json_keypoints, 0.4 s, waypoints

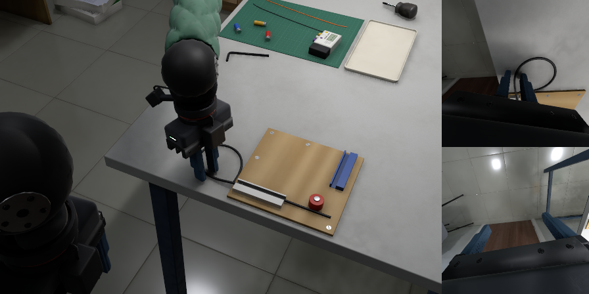R 763 -338 994, 0 0 -100, 0 100 0, 110. L 754 55 796, 12 -6 -99, 42 91 0, 21. Camera 992 -523 1482, -24 66 -71, 94 34 0
{"right": {"points": [763.2, -338.0, 1114.4, 762.9, -402.9, 994.4, 762.9, -272.9, 994.5]}, "left": {"points": [739.4, 62.3, 914.4, 762.8, 73.9, 795.5, 745.8, 37.0, 795.5]}}

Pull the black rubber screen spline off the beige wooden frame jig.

{"right": {"points": [763.0, -337.9, 1114.4, 762.9, -402.9, 994.4, 762.9, -272.9, 994.4]}, "left": {"points": [739.4, 62.6, 913.8, 761.3, 70.9, 794.9, 746.9, 40.5, 794.9]}}
